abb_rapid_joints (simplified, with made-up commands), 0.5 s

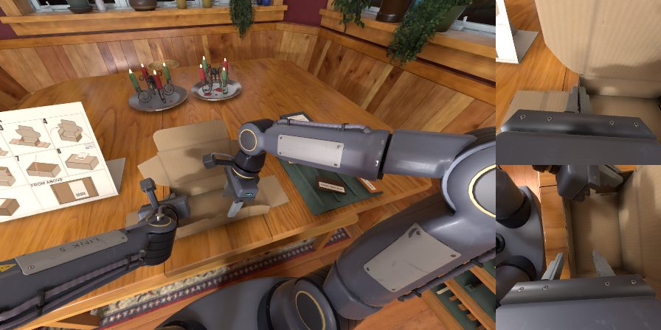R joints -6 5 23 112 -1 63 -62, 329 -57 857, -1 36 -93, 100 2 0, 56. L joints -41 7 -3 138 -100 43 115, 415 104 829, 83 2 -56, 2 -100 0, 2. Torso joints 283. Base. Head -17 46. Camera 47 -24 1298, 66 -20 -72, -29 -96 0
T_ROB_R: MoveAbsJ [-6.3,5.0,22.5,112.4,-1.1,63.1,-61.5], v10, fine, tool0;
T_ROB_R: g_MoveTo 55.6;
T_ROB_L: MoveAbsJ [-41.4,6.9,-2.9,138.4,-100.5,43.3,115.3], v10, fine, tool0;
T_ROB_L: g_MoveTo 2.1;
Set_torso [283.3];
Set_base [0.0,0.0,0.0];
Set_head [-17.1,46.1];

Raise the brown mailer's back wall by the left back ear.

T_ROB_R: MoveAbsJ [-0.2,-14.1,13.2,121.5,1.5,73.2,-78.3], v300, fine, tool0;
T_ROB_R: g_MoveTo 55.7;
T_ROB_L: MoveAbsJ [-41.8,10.8,-2.4,143.5,-112.9,48.2,130.1], v50, fine, tool0;
T_ROB_L: g_MoveTo 0.0;
Set_torso [282.2];
Set_base [0.0,0.1,0.0];
Set_head [-16.9,46.1];
